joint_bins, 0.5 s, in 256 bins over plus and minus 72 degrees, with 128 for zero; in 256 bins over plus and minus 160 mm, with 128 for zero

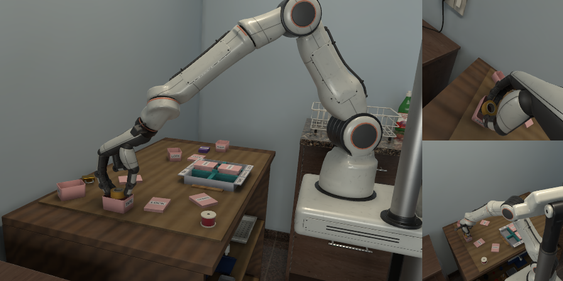R joints -23 27 103 -49 24 54, 685 228 72, -1 0 -100, 100 -1 -1, 37, tips 22 37 177, 34 95 178, 9 95 178, -15 59 86, -31 57 78. Torso joints 502. Base. Camera 153 1012 459, 30 -92 -25, -95 -32 4

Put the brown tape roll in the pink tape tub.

128 128 128 128 128 127 77 128 123 129 128 131 128 128 131 129 128 128 128 128 128 128 128 128 128 128
